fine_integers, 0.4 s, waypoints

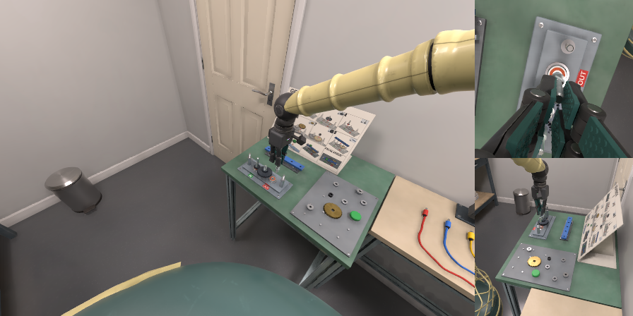R 625 256 136, 0 0 -100, -99 15 0, 8. Camera 114 52 640, 57 45 -69, 63 -78 0
62488,25595,13641,20525,-23773,3,832

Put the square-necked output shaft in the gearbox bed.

62201,26674,9845,20401,-23983,31,21
